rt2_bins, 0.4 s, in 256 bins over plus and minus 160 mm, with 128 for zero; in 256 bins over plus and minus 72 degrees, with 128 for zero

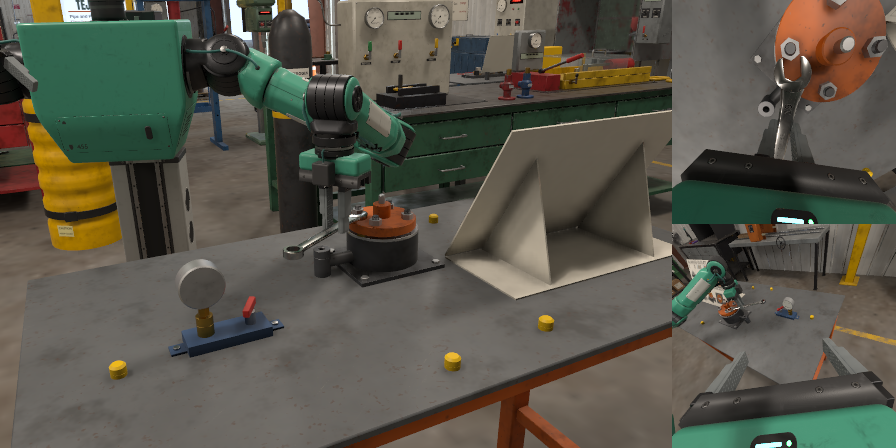R 446 -82 336, 47 71 -53, 82 -58 -4, 110. L 518 449 104, 1 -1 -100, 59 80 0, 20. Base. Camera 1394 375 426, -94 8 -35, 9 100 -2

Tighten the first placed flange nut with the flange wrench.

0 127 128 128 128 128 128 0 124 131 128 128 128 130 255 128 128 128
